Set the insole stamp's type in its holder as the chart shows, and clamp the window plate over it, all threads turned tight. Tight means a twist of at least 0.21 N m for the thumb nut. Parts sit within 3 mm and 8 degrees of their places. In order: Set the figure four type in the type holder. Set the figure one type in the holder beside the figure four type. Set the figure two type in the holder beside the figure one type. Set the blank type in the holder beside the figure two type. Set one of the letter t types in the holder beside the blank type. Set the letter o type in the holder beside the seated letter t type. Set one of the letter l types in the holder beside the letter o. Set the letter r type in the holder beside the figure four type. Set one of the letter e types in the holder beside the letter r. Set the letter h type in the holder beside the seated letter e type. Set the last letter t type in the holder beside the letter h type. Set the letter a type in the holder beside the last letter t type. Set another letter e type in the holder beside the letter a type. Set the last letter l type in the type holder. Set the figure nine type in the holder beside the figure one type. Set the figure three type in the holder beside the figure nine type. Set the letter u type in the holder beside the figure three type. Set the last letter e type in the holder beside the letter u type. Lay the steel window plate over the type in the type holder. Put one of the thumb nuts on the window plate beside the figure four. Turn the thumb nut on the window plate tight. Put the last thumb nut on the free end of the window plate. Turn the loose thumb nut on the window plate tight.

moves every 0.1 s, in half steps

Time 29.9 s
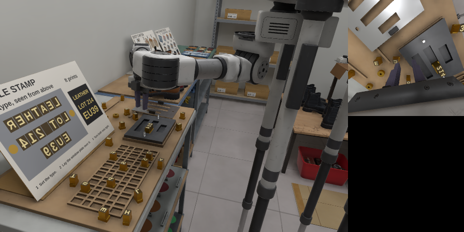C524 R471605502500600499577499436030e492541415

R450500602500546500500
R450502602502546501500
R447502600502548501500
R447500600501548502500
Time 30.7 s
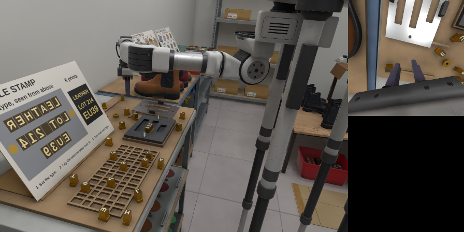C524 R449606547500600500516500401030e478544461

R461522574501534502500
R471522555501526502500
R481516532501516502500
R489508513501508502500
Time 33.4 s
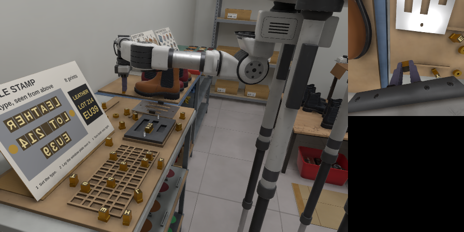C524 R445606555499600500507500400017e478544468

R553490408499454498500e505492391
R559498400500450500500
R560498398500450500500
R560498396499448498500
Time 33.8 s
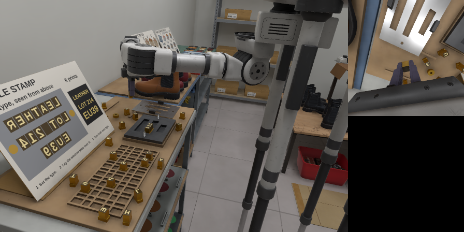C524 R458603532499600501544501410017e480542444

R560500396499448498500
R562500395499448498500
R562498395499448498500
R560500396499448498500
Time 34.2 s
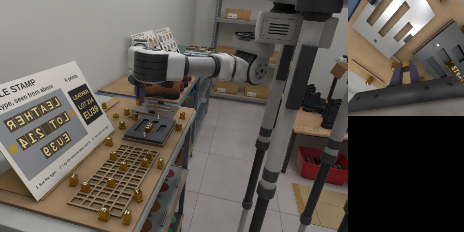C524 R471603509499600500575501434017e489541420

R560510396499450498500
R556520399499452498500e574508404
R549528411499458498500e571514422
R537532428498466501500e561516439
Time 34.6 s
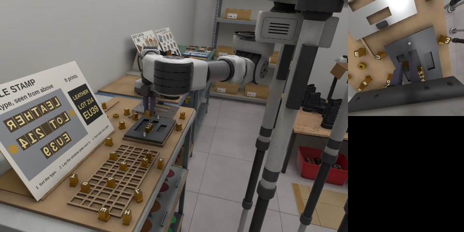C524 R482607488500600500593501464017e504542400

R523526455498478501500e540512463
R512516476500488500500
R505508488
hold
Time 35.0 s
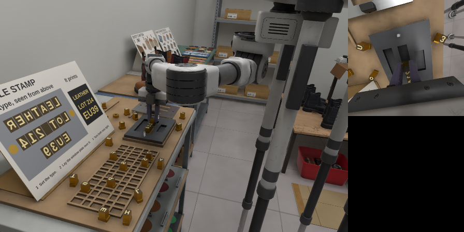C524 R486611481499600500597501474017e511544394

hold
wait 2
R498500501
R498504499
R497506497
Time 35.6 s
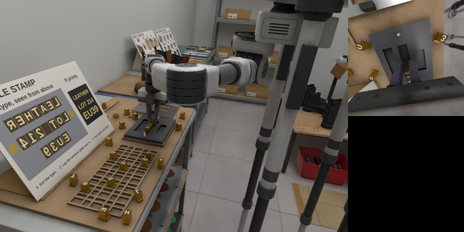C524 R485612481499600500597501474017e510544394

hold
R499502498
R501502498
R501504498
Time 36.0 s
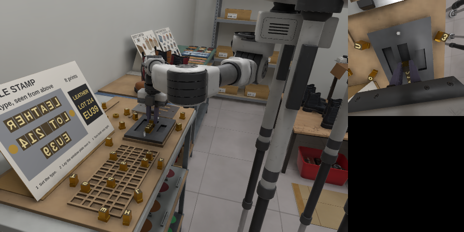C524 R485612480499600500597501474017e511544394

R499504498
R498504499
R499506496
R499508496500500500500
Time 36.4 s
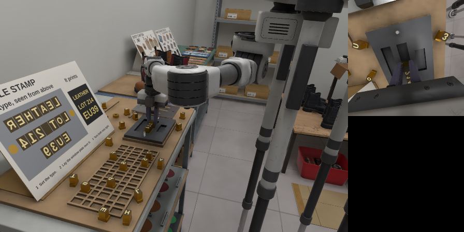C524 R485614479500600500597500474017e511545393

R499510496
R499508496
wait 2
R500500500500500500500
hold
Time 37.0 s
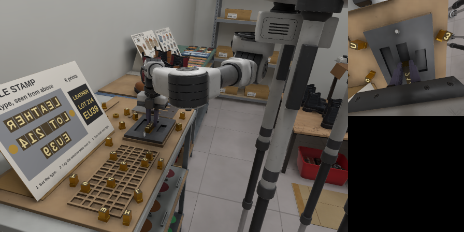C524 R485615479500600501597500474017e512546393

hold
hold
R499500498500500500510
hold
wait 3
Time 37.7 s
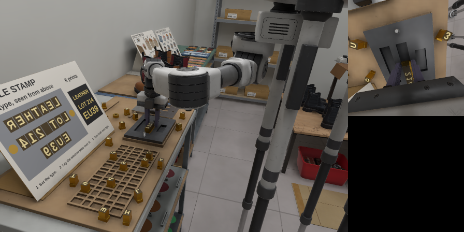C524 R485615479500600501597500475027e512546393

hold
hold
R500490500498500501500
R499476498
R493462489500494500500
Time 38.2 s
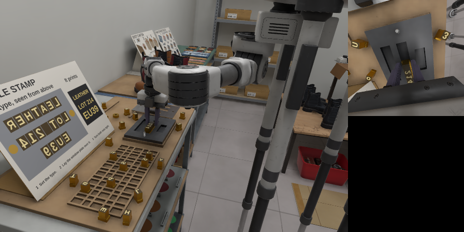C524 R485613479500600500597500474027e512544393

R486456479500488500503
R474466457501476502500
R463482437501462502500
R454492417501450502500
